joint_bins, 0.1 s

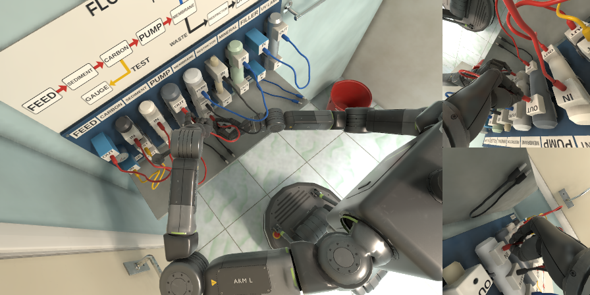R joints 34 6 -53 82 -144 19 61, 555 140 141, 94 33 9, -27 87 -41, 0, tips 14 37 123, 24 51 126, 7 51 125, -10 40 63, -21 39 58. L joints 74 59 -63 106 -101 64 34, 555 231 304, 91 -35 -24, 32 18 93, 0, tips 14 -44 125, 24 -50 125, 6 -53 126, -10 -41 63, -22 -40 57. Torso joints 378. Base. Camera 151 337 972, 35 -16 -92, -64 -76 -11

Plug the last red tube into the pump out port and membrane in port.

128 128 128 128 128 128 128 0 128 128 128 128 128 128 128 128 128 128 128 128 128 128 128 128 127 128 127 128 128 127 1 128 128 128 128 128 128 128 128 128 128 128 128 128 128 128 128 128 128 128
